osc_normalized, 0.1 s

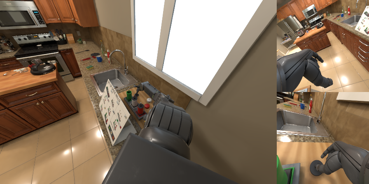R 407 -726 979, 35 13 -93, 35 -93 0, 12, tips 12 22 104, 13 57 105, 5 36 62, -8 34 56, -18 33 50. L 426 346 1253, -9 -24 -97, -94 34 0, 37, tips 12 -5 104, 13 -73 106, 5 -37 62, -9 -34 55, -18 -33 50. Base. Head -65 42. Camera 88 -77 1620, 31 -68 -67, -91 -42 0

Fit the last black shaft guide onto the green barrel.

[-0.003, 0.005, -0.042, 0.000, 0.000, 0.000, 0.70, 0.000, 0.000, 0.000, 0.000, 0.000, 0.000, 0.000, 0.000, 0.000, 0.000, 0.000, 0.000, 0.000, 0.000, 0.000, 0.000, 0.000, 0.000, 0.000, 0.000, 0.000, 0.09, 0.000, 0.000, 0.000, 0.000, 0.000, 0.000, 0.000, 0.000, 0.000, 0.000, 0.000, 0.000, 0.000, 0.000, 0.000, 0.000, 0.000, 0.000, 0.000, 0.000]
